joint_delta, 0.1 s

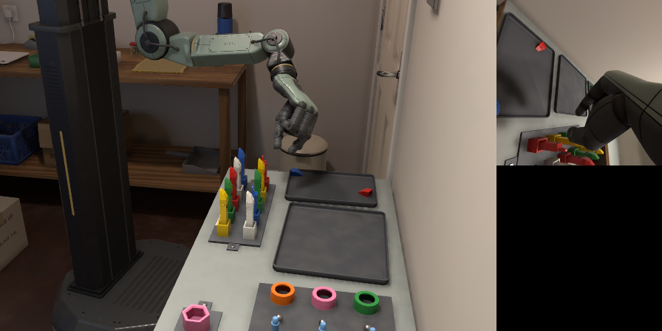R joints 0 4 93 -45 -73 19, 559 -158 126, -20 -52 -83, 90 -43 5, 12, tips 19 34 148, 21 79 150, 8 52 89, -14 48 79. Torso joints 784. Base. Camera 864 -1290 617, -30 85 -42, 94 34 1

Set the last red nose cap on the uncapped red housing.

R522477512570646345501t500500500i499499500m500500499r500500500
